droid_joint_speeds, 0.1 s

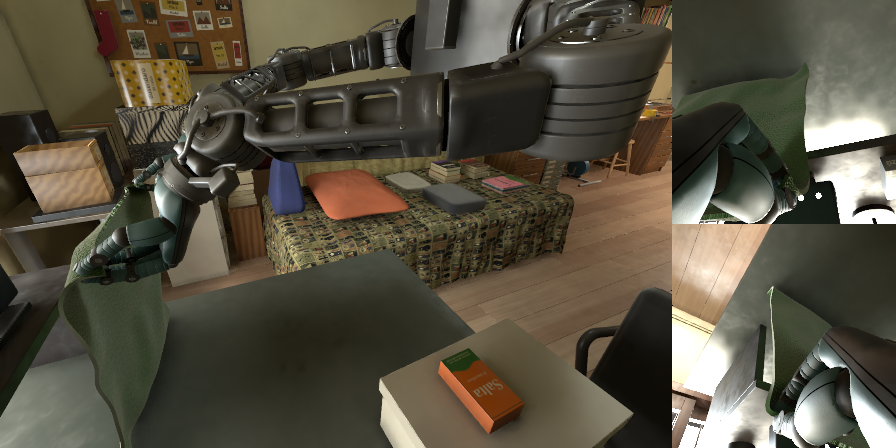R joints 79 29 -92 81 42 -49 -99, 747 -116 356, 99 -4 -14, -12 28 -95, 0, tips 13 44 123, 17 52 124, 6 45 63, -10 43 56. L joints 75 35 -85 77 44 -48 -107, 774 210 361, 98 12 -14, 10 30 95, 0, tips 14 -43 122, 18 -54 124, 4 -57 125, -13 -54 122. Torso joints 532. Base. Camera 639 584 563, -38 -80 -47, -90 43 -2

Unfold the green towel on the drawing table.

[-0.15, 0.17, -0.08, 0.42, -0.05, -0.19, 0.17, 1.00, 0.000, 0.000, 0.000, 0.000, 0.000, 0.000, 0.000, 0.000, 0.000, 0.000, 0.000, 0.000, -0.16, 0.24, -0.09, 0.47, -0.13, -0.19, 0.18, 1.00, 0.000, 0.000, 0.000, 0.000, 0.000, 0.000, 0.000, 0.000, 0.000, 0.000, 0.000, 0.000, 0.000, 0.000, 0.000, 0.00]
